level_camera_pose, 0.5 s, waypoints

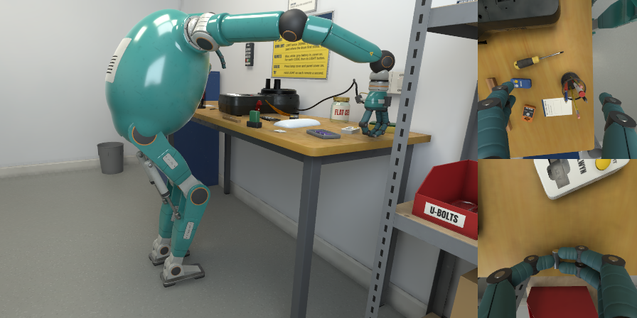R 445 179 1010, 0 100 0, 85 0 52, 4, tips 0 -12 129, 12 9 130, -12 9 130. L -156 -54 1788, 0 100 1, -95 0 -30, 126, tips 0 75 146, 12 -74 147, -12 -74 147. Base. Camera 936, 1 26 97, 100 -3 0
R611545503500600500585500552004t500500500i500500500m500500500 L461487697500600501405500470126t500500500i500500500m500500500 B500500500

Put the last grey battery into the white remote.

R608532510500600499578500563000t500505497i500496498m500496498 Li500501500
